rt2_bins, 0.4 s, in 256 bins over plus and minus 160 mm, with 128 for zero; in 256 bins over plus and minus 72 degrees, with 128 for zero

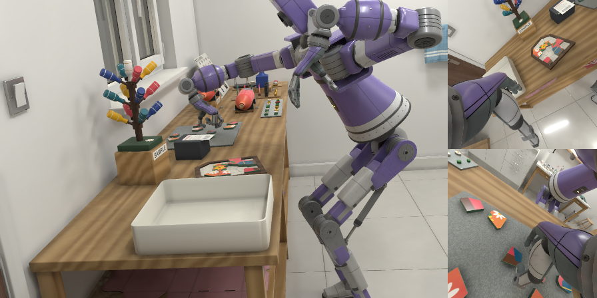R 479 -404 35, 8 -3 -100, -91 40 -9, 27, tips 16 18 106, 16 76 108, 6 43 74, -10 40 66. L 231 412 285, -27 18 -94, -94 16 30, 96, tips 15 12 123, 21 -106 124, 4 -106 125, -12 -107 122. Base. Camera 669 1820 560, -10 -96 -27, -99 14 -11

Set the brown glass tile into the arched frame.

0 128 128 123 128 128 129 184 128 128 128 128 128 128 128 128 128 128 128 128 128 128 128 128 128 128 0 128 128 128 128 128 128 128 128 128 128 128 128 128 128 128
